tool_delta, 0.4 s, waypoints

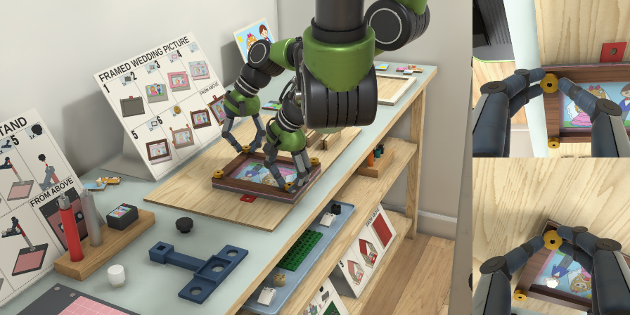R -25 631 1360, 1 100 -1, 100 -1 4, 16, tips 0 -17 145, 12 15 146, -12 16 146. L 67 631 1148, 1 100 -2, -80 2 61, 16, tips 0 16 145, 12 -16 146, -12 -16 145. Base. Camera 684, -3 44 90, 100 8 0

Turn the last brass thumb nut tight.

R501499499502500544485t500506499i500495499m500496499 L499500500497499545485t500491497i500505498m500506498 B500500500
